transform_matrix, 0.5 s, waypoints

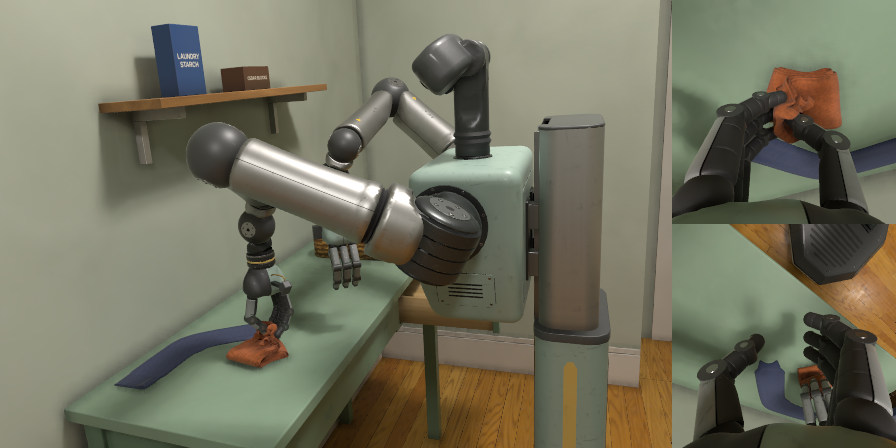R 382 -116 921, 0 1 -100, -63 78 1, 46, tips 0 -32 145, 23 31 147, 0 31 147, -23 31 147. L 487 56 856, -1 0 -100, 53 85 0, 5, tips 0 8 143, 23 -6 145, 0 -15 148, -23 -6 145. Base. Camera -117 1021 1362, 39 -89 -24, -92 -38 -8
right matrix: -0.777 -0.629 -0.004 0.382 -0.629 0.777 0.005 -0.116 0.000 0.007 -1.000 0.921; gripper: 0.046; thumb: 0.000 -0.032 0.145; index: 0.023 0.031 0.147; middle: 0.000 0.031 0.147; ring: -0.023 0.031 0.147
left matrix: -0.846 0.533 -0.006 0.487 0.533 0.846 0.004 0.056 0.008 0.000 -1.000 0.856; gripper: 0.005; thumb: 0.000 0.008 0.143; index: 0.023 -0.006 0.145; middle: 0.000 -0.015 0.148; ring: -0.023 -0.006 0.145
base: 0.000 0.000 0.000

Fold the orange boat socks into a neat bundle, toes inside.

right matrix: -0.524 -0.852 -0.003 0.382 -0.852 0.524 0.006 -0.116 -0.003 0.005 -1.000 0.921; thumb: 0.000 -0.033 0.145; index: 0.023 0.030 0.147; middle: 0.000 0.031 0.146
left matrix: -0.847 0.531 -0.002 0.480 0.531 0.847 0.002 0.045 0.003 0.001 -1.000 0.854; gripper: 0.021; thumb: 0.000 0.022 0.145; index: 0.023 -0.019 0.147; middle: 0.000 -0.019 0.146; ring: -0.023 -0.019 0.147
